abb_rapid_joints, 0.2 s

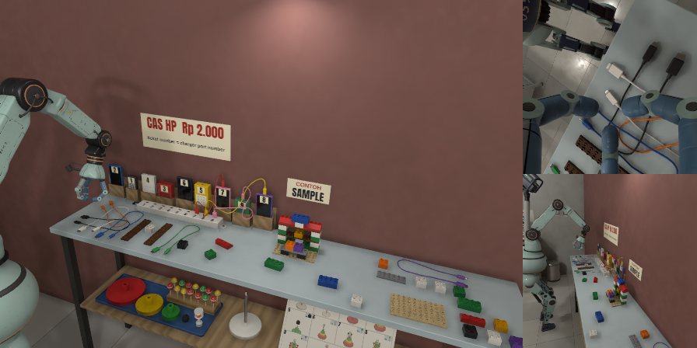R joints 13 29 99 2 68 -1, 386 -91 117, -39 9 -92, 89 -20 -40, 27, tips 0 -21 133, 19 11 133, -18 11 133. Torso joints 282. Base. Camera -825 -953 829, 91 13 -39, 15 -99 4
MoveAbsJ [12.9,28.8,99.4,1.6,68.0,-1.2], vmax, fine, tool0;
g_MoveTo 26.6;
Set_thumb [0.0,-21.1,133.0];
Set_index [18.8,10.6,133.0];
Set_middle [-18.2,10.9,132.7];
Set_torso [281.6];
Set_base [0.0,0.0,0.0];

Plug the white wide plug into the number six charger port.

MoveAbsJ [11.9,30.7,102.8,2.2,62.7,-0.3], vmax, fine, tool0;
g_MoveTo 26.2;
Set_thumb [0.0,-21.1,132.9];
Set_index [18.9,10.6,132.9];
Set_middle [-18.3,10.9,132.6];
Set_base [0.0,-0.2,0.0];
